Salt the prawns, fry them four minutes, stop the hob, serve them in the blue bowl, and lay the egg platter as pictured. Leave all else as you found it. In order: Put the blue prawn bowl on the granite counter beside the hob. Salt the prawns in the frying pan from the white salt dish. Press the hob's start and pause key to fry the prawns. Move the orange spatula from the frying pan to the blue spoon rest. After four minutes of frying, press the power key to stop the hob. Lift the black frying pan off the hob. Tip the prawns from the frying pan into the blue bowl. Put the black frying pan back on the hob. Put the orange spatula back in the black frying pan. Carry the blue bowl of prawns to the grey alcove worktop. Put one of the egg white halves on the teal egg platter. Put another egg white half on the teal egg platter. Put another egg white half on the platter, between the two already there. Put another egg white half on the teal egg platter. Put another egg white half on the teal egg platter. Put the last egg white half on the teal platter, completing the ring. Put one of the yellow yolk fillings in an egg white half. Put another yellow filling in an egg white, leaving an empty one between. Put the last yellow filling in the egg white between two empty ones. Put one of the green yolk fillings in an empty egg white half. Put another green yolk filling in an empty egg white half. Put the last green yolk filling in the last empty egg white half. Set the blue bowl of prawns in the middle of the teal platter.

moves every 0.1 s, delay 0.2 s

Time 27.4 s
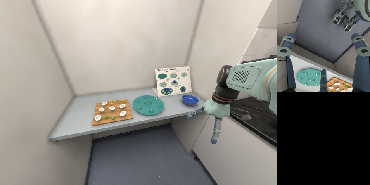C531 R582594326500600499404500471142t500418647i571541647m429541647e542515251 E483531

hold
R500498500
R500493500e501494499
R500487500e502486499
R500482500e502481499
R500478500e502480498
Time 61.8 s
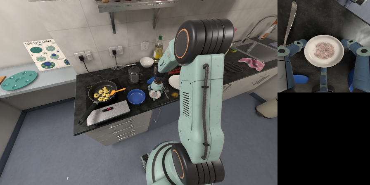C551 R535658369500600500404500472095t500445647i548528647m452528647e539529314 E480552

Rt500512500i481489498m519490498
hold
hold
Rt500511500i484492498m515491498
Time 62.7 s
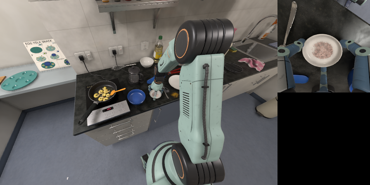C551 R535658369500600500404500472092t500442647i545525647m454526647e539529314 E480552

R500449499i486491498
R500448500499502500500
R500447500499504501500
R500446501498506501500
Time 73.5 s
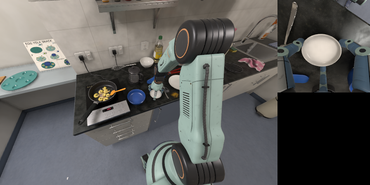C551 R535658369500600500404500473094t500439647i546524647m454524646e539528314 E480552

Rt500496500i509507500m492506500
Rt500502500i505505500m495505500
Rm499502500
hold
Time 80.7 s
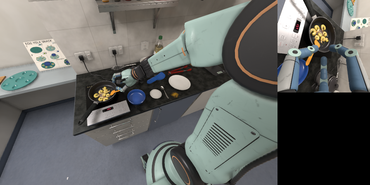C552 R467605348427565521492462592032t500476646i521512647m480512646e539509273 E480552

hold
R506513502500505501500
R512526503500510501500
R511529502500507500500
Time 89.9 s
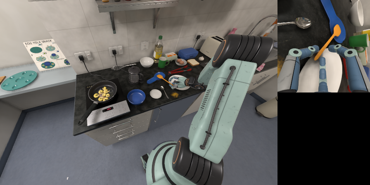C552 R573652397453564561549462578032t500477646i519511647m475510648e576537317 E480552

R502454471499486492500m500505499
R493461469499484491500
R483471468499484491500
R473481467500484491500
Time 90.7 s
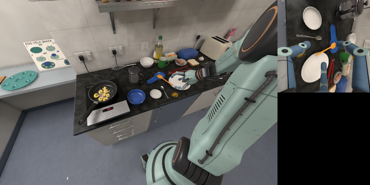C551 R566621369450576542506455589075t500454646i539522647m460523647e561515290 E480552

R456499466499484491500
R456499467499484491500
R456499467500484491500
R456499467500485492500
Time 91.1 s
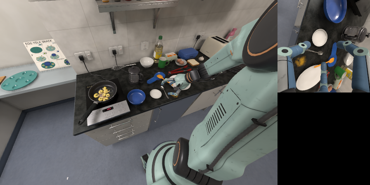C551 R547621354453583530478456587075t500454646i539522647m460523647e550510278 E480552

R457499467499485492500
R457499467499485492500
R456499467499485492500
R456499467499485492500
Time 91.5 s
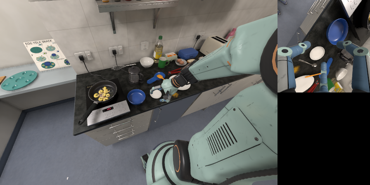C551 R528620339459589519453461579075t500454646i539522647m460523647e544507263 E480552

R456499467499484492500
R456500467499484492500
R455500467499485492500
R456500468499485492500
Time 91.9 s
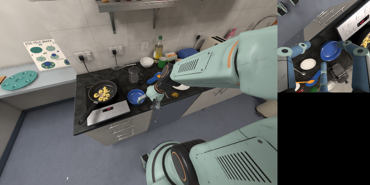C551 R510620324468594510431470566075t500454646i539522647m460523647e546506253 E480552

R457502471499484492500
R461506479499484492500
R467511489499484492500
R476519504499484491500
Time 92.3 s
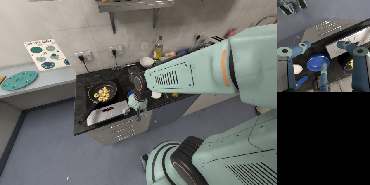C551 R491621311480598504414481548075t500454646i539522647m460523647e548506256 E480552

R483525517499485491500
R490526523500487492500
R494523522500488494500
R497513513500493497500
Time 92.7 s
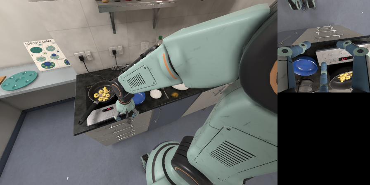C551 R480629311494600500403494525075t500454646i539522647m460523647e534509270 E480552

R500504505
hold
hold
hold
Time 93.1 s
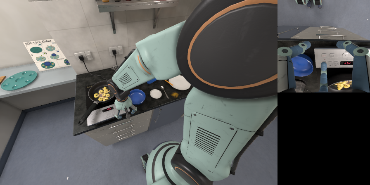C552 R479635317500600499401500515075t500454646i539522647m460523647e526512277 E480552

hold
hold
hold
hold
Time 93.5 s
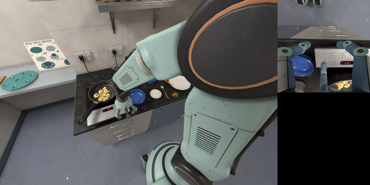C551 R479635317500600500401500515075t500454646i539522647m460523647e527512277 E480552

hold
hold
hold
hold
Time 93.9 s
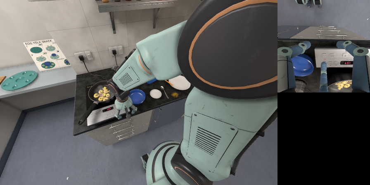C551 R479635317500600500401500515075t500454646i539522647m460523647e526512277 E480552

hold
hold
hold
hold
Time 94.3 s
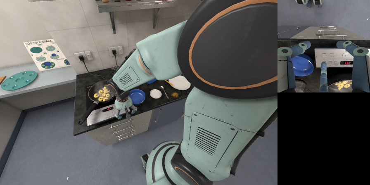C551 R479635317500600500401500515075t500454646i539522647m460523647e526512277 E480552

hold
hold
hold
hold
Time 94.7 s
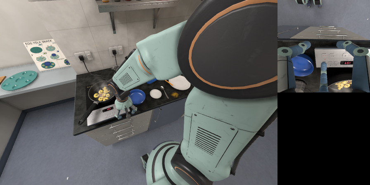C551 R479635317500600500401500515075t500454646i539522647m460523647e526512277 E480552

hold
hold
hold
hold
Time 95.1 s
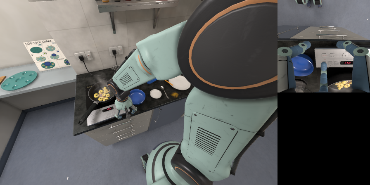C551 R479635317500600500401500515075t500454646i539522647m460523647e526512277 E480552

hold
hold
hold
hold
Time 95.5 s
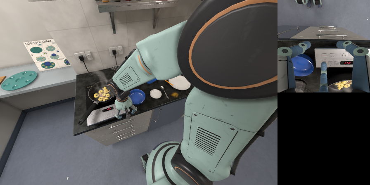C551 R479635317500600500401500515075t500454646i539522647m460523647e526512277 E480552

hold
hold
hold
hold
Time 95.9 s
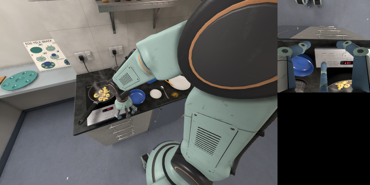C551 R479635317500600500401500515075t500454646i539522647m460523647e526512277 E480552

hold
hold
hold
hold
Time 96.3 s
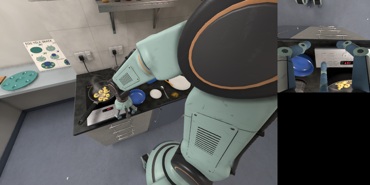C551 R479635317500600500401500515075t500454646i539522647m460523647e526512277 E480552

hold
hold
hold
hold
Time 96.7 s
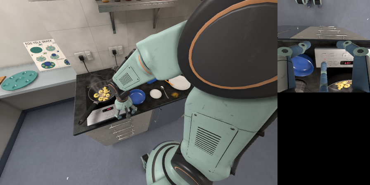C551 R479635317500600500401500515075t500454646i539522647m460523647e526512277 E480552

hold
hold
hold
hold
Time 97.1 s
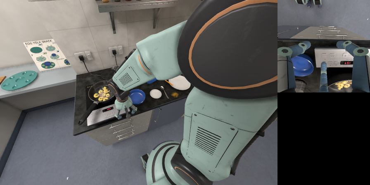C551 R479635317500600500401500515075t500454646i539522647m460523647e526512277 E480552

hold
hold
hold
hold
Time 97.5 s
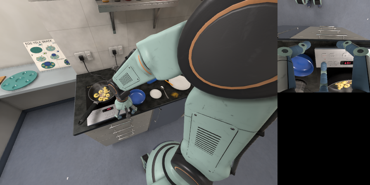C551 R479635317500600500401500515075t500454646i539522647m460523647e526512277 E480552

hold
hold
hold
hold
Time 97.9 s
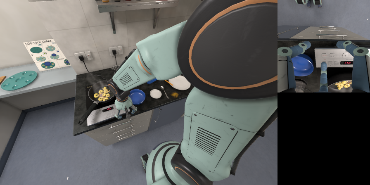C551 R479635317500600500401500515075t500454646i539522647m460523647e526512277 E480552

hold
hold
hold
hold
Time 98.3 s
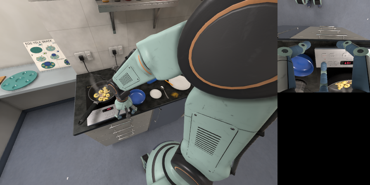C551 R479635317500600500401500515075t500454646i539522647m460523647e526512277 E480552

hold
hold
hold
hold
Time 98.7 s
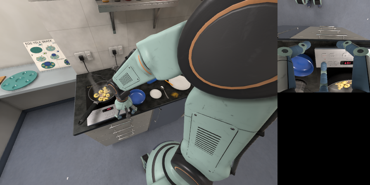C551 R479635317500600500401500515075t500454646i539522647m460523647e526512277 E480552

hold
hold
hold
hold
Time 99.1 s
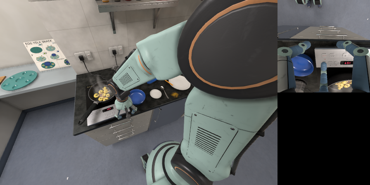C551 R479635317500600500401500515075t500454646i539522647m460523647e526512277 E480552

hold
hold
hold
hold
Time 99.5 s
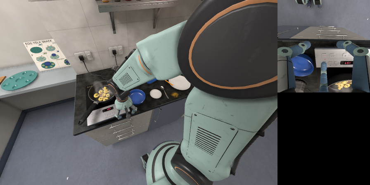C551 R479635317500600500401500515075t500454646i539522647m460523647e526512277 E480552

hold
hold
hold
hold
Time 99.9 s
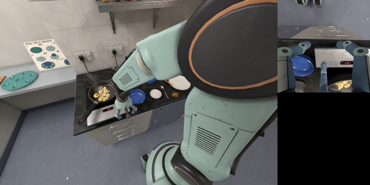C551 R479635317500600500401500515075t500454646i539522647m460523647e526512277 E480552

hold
hold
hold
hold
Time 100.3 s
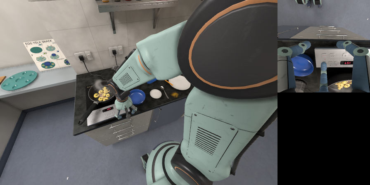C551 R479635317500600500401500515075t500454646i539522647m460523647e526512277 E480552

hold
hold
hold
hold
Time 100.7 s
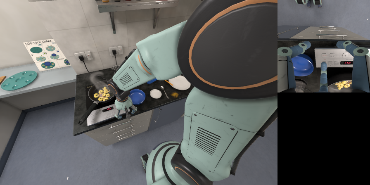C551 R479635317500600500401500515075t500454646i539522647m460523647e526512277 E480552

hold
hold
hold
hold
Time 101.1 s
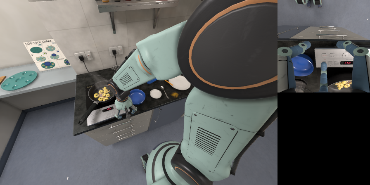C551 R479635317500600500401500515075t500454646i539522647m460523647e526512277 E480552

hold
hold
hold
hold
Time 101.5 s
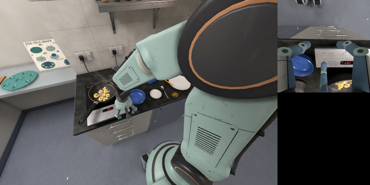C551 R479635317500600500401500515075t500454646i539522647m460523647e526512277 E480552

hold
hold
hold
hold
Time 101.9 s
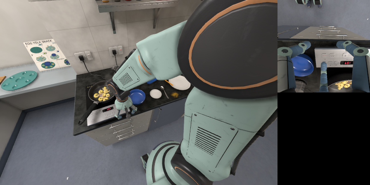C551 R479635317500600500401500515075t500454646i539522647m460523647e526512277 E480552

hold
hold
hold
hold
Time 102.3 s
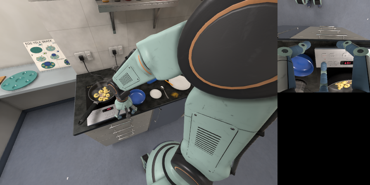C551 R479635317500600500401500515075t500454646i539522647m460523647e526512277 E480552

hold
hold
hold
hold
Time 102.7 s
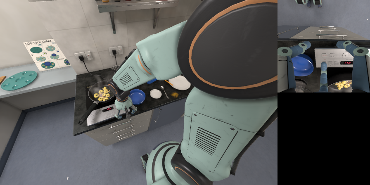C551 R479635317500600500401500515075t500454646i539522647m460523647e526512277 E480552

hold
hold
hold
hold
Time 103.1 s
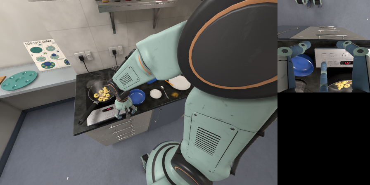C551 R479635317500600500401500515075t500454646i539522647m460523647e526512277 E480552

hold
hold
hold
hold
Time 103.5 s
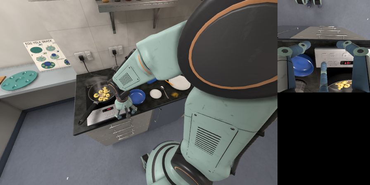C551 R479635317500600500401500515075t500454646i539522647m460523647e526512277 E480552

hold
hold
hold
hold
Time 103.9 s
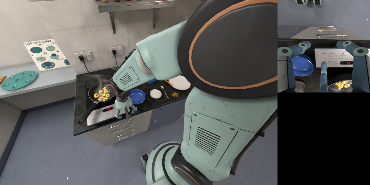C551 R479635317500600500401500515075t500454646i539522647m460523647e526512277 E480552

hold
hold
hold
hold
